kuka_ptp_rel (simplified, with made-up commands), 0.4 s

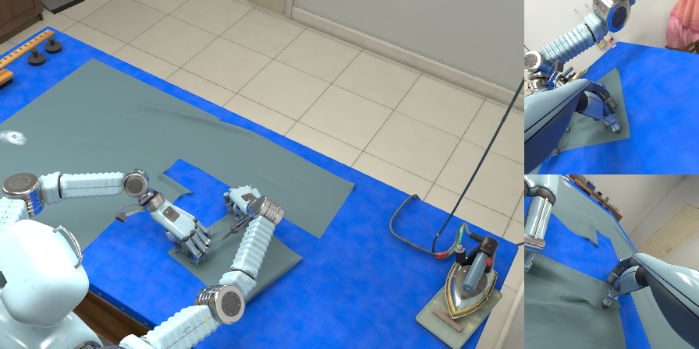R joints 77 29 -25 40 79 -66 -48, 745 -63 16, 0 -1 -100, 55 84 -1, 41, tips 17 62 127, 25 119 127, 7 120 127, -11 122 123, -28 125 107. L joints 76 51 -62 88 115 -53 -48, 550 -20 16, 0 -1 -100, -5 100 -1, 42, tips 16 -63 127, 25 -121 127, 6 -121 127, -11 -122 123, -28 -124 106. Torso joints 300. Camera -271 -700 1478, 60 33 -73, 53 -84 5

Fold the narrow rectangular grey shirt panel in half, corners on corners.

R: PTP_REL {A1 0.42, A2 -0.39, A3 0.01, A4 -0.92, A5 -0.01, A6 0.17, A7 -0.39}
R: GRIP(57.5)
R: SET_thumb({thumb_x -0.4, thumb_y -3.6, thumb_z 0.2})
R: SET_index({index_x -0.1, index_y 2.7, index_z 0.7})
R: SET_middle({middle_x 0.0, middle_y 1.8, middle_z -0.3})
L: PTP_REL {A1 -0.24, A2 0.37, A3 0.19, A4 0.24, A5 0.09, A6 -0.13, A7 -0.18}
L: GRIP(56.1)
L: SET_thumb({thumb_x -0.2, thumb_y 4.7, thumb_z 0.4})
L: SET_index({index_x -0.9, index_y -1.4, index_z -0.1})
L: SET_middle({middle_x 0.0, middle_y -0.6, middle_z 0.0})
